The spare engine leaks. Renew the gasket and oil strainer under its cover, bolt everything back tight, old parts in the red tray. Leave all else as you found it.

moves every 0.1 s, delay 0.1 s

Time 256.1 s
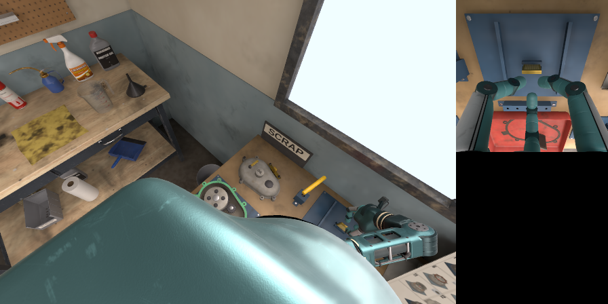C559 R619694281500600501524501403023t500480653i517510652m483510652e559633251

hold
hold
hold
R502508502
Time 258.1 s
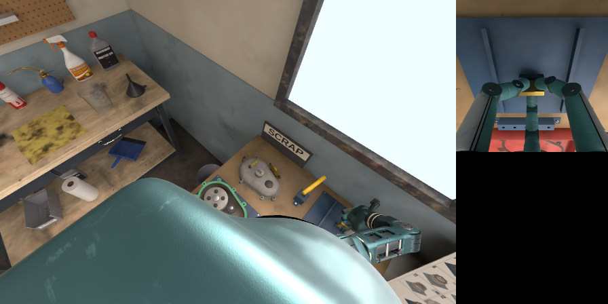C559 R621706283500600500524500403009t500488651i511506651m487507652e564629253

Rt500517490i479488484m531482476
Rm528484479
Rt500514491i481489485m527485481
Rt500513492i482490486m526485482
Rt500512492i483490487m525486483
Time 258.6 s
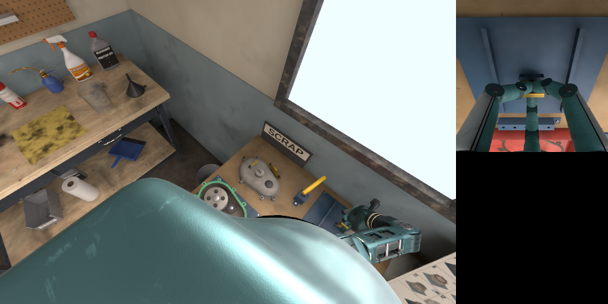C559 R621707283500600500524500403003t500493649i506504649m487508652e564629253

R500495500t500511493i484491488m524486484
R500486500m523486484
R500477500i485491489m523487485
R500470500
R499469500
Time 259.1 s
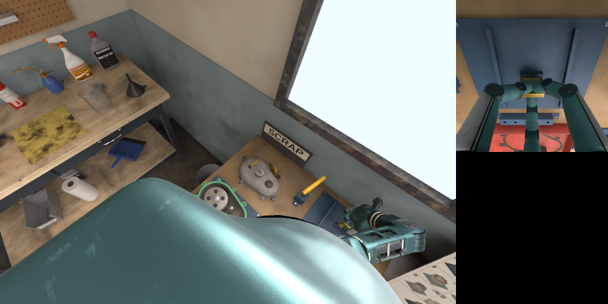C559 R621701283500600500524500403003t500493649i507504649m487508652e562630253

R499474500
R500483500
hold
R501498500
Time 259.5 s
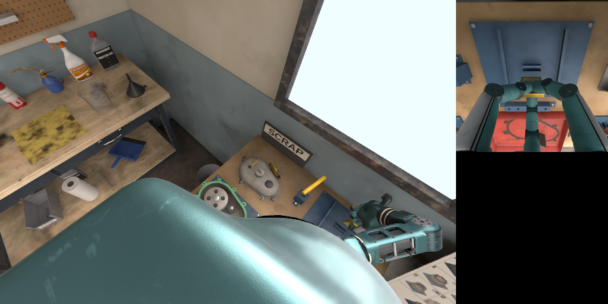C559 R621691283500600500524500403003t500493649i507504649m487508652e561631252

hold
hold
B496500500
B484500500
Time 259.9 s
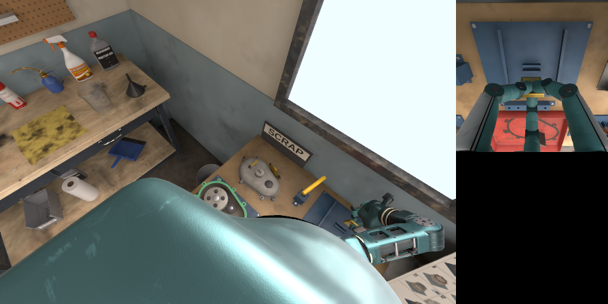C559 R621690283500600500524500403003t500493649i507504649m487508652e561631252

B468500500
B454500499
B446500499
B445500499
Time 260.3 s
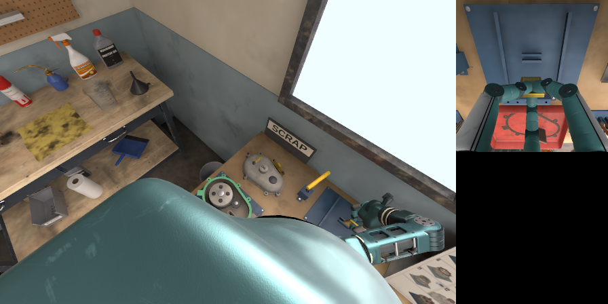C559 R620691282499600499524500403003t500493649i507504649m487508652e559631251

B452500499
B465500499
B482500500
hold
